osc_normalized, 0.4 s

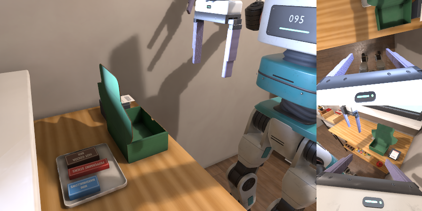R 226 -367 461, 56 48 -68, 53 -83 -15, 128. L 439 -16 338, 0 0 -100, 0 -100 0, 128. Base. Camera 828 474 524, -37 -81 -46, -91 42 0

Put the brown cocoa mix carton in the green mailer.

[0.005, 0.006, 0.001, 0.000, 0.000, 0.000, -1.00, 0.000, 0.000, 0.000, 0.000, 0.000, 0.000, -1.00, -0.105, 0.003, -0.105]
